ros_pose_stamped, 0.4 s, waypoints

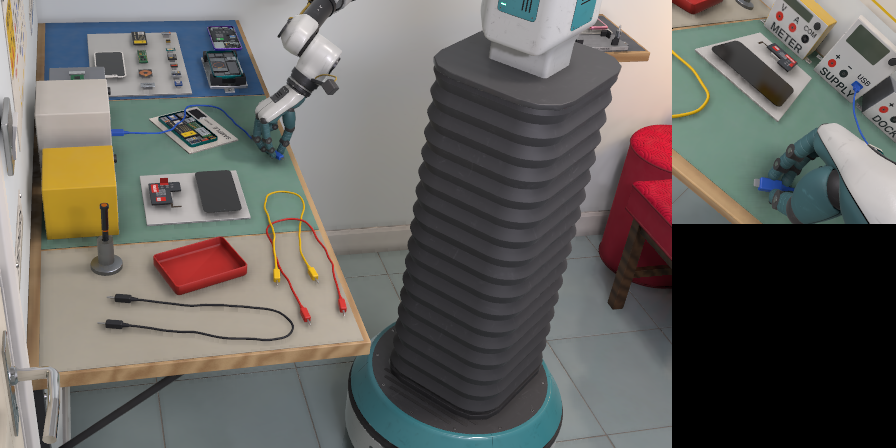R 353 -365 24, 2 6 -100, 88 -47 -1, 7, tips 14 35 124, 25 55 126, 6 58 125, -9 41 58, -21 40 53. Base. Camera 1684 791 1020, -67 -49 -56, -63 77 8
pose: {position: {x: 0.3534, y: -0.3651, z: 0.0240}, orientation: {x: -0.857, y: -0.515, z: -0.024, w: 0.019}}
gripper: {position: 0.0070}
thumb: {thumb_x: 0.0143, thumb_y: 0.0345, thumb_z: 0.1245}
index: {index_x: 0.0252, index_y: 0.0552, index_z: 0.1264}
middle: {middle_x: 0.0064, middle_y: 0.0579, middle_z: 0.1247}
ring: {ring_x: -0.0094, ring_y: 0.0408, ring_z: 0.0578}
little: {little_x: -0.0211, little_y: 0.0396, little_z: 0.0529}
base: {forward: 0.0000, left: 0.0000, turn_left: 0.000}

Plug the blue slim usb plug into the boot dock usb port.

pose: {position: {x: 0.3428, y: -0.4191, z: 0.0660}, orientation: {x: -0.946, y: -0.324, z: -0.006, w: 0.025}}
gripper: {position: 0.0000}
thumb: {thumb_x: 0.0168, thumb_y: 0.0478, thumb_z: 0.1204}
index: {index_x: 0.0227, index_y: 0.0464, index_z: 0.1233}
middle: {middle_x: 0.0064, middle_y: 0.0529, middle_z: 0.1227}
ring: {ring_x: -0.0104, ring_y: 0.0417, ring_z: 0.0560}
little: {little_x: -0.0213, little_y: 0.0410, little_z: 0.0512}
base: {forward: 0.0001, left: -0.0002, turn_left: 0.000}
